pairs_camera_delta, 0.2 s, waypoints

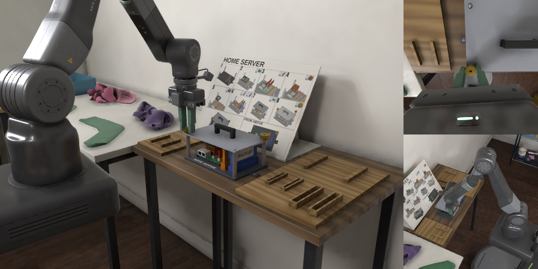R -43 -21 1126, 3 95 32, 71 21 -67, 25. Base. Camera 446, -2 -95 -32

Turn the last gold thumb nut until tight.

position x=+1 y=-1 z=+0 rotation rx=+0.6 ry=+26.5 rz=+9.1 grip=-8 | base forward=+0 left=+0 turn_left=+0.0
